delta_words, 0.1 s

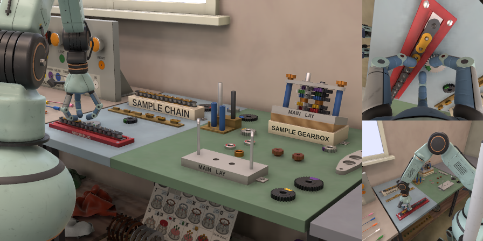R -314 448 1570, 0 100 0, 65 0 76, 30, tips 0 -22 131, 20 12 133, -20 12 132. Base. Camera 480, 0 28 96, 100 1 0

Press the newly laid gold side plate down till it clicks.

R right 1 down 14 away 1 tipaway 0 open 1t500498502i500500500m500499500
